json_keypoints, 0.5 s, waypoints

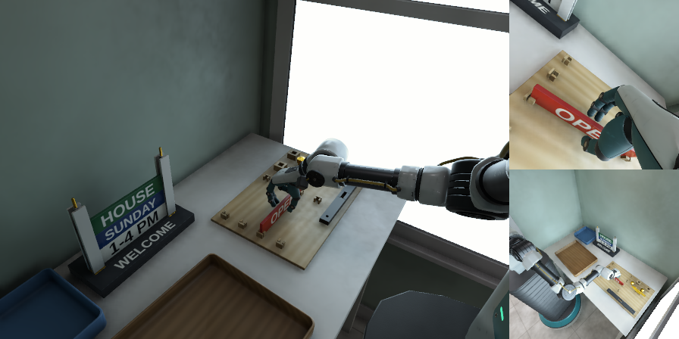R 400 -544 44, 0 0 -100, 99 -17 0, 32, tips 15 24 124, 24 70 125, 6 70 125, -10 40 66, -22 39 59. Base. Camera 182 179 698, 32 -75 -58, -91 -41 3
{"arm": {"points": [399.7, -544.6, 163.6, 374.6, -539.7, 43.5, 425.5, -548.4, 43.6], "thumb": [14.7, 23.5, 124.2], "index": [23.7, 70.2, 125.1], "middle": [6.1, 70.2, 124.9], "ring": [-9.7, 40.1, 65.7], "little": [-21.6, 38.7, 59.0]}, "base": [0.0, 0.0, 0.000]}

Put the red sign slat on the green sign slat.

{"arm": {"points": [399.8, -544.7, 162.7, 379.8, -540.7, 42.7, 420.5, -547.7, 42.7], "thumb": [14.8, 29.7, 124.2], "index": [23.7, 64.5, 125.1], "middle": [6.0, 64.4, 124.9], "ring": [-9.8, 39.8, 65.0], "little": [-21.4, 38.7, 59.1]}, "base": [0.2, -0.1, 0.000]}
